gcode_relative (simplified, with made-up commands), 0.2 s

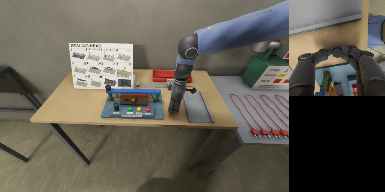R 604 -214 27, 0 0 -100, -93 37 0, 23, tips 0 -24 176, 15 21 178, -15 23 178. Base. Head -4 43. Camera 138 -12 573, 72 -5 -69, -7 -100 0

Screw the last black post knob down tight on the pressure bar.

G91 G1 X0.0 Y0.0 Z0.0 A0.0 B0.0 C0.0 S8.0
M100 (index) 0.0 -1.4 -0.2
